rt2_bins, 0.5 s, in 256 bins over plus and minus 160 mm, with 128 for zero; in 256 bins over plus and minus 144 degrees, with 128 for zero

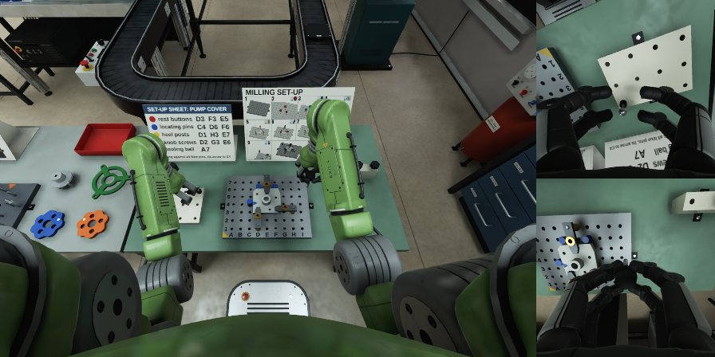R 462 -136 196, 1 -1 -100, 0 -100 1, 7, tips 19 -10 146, 18 13 146, -18 10 146, -18 -10 146. L 427 300 119, 0 0 -100, 34 94 0, 34, tips 19 25 131, 18 -25 130, -18 -26 131, -18 25 131. Base. Head 0 60. Camera 100 0 805, 50 0 -87, 0 -100 0

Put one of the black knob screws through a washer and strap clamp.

0 88 181 116 128 128 162 255 128 128 128 128 128 128 128 128 128 128 128 128 128 128 128 128 128 128 187 128 128 128 128 128 128 128 128 128 128 128 128 128 128 128 128 128
